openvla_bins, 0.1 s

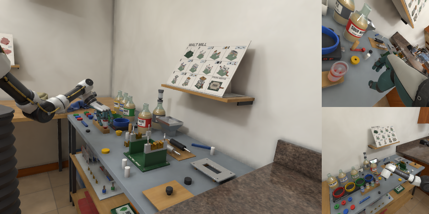R -328 95 1182, 7 99 15, 99 -5 -13, 36, tips 15 21 125, 24 72 125, 6 73 125, -10 40 66, -21 39 59. Base. Camera 471, 8 -97 -22

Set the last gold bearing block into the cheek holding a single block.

128 128 127 128 128 128 95 128 128 128 128 128 128 128 128 128 128 128 128 128 128 128 130 131 126
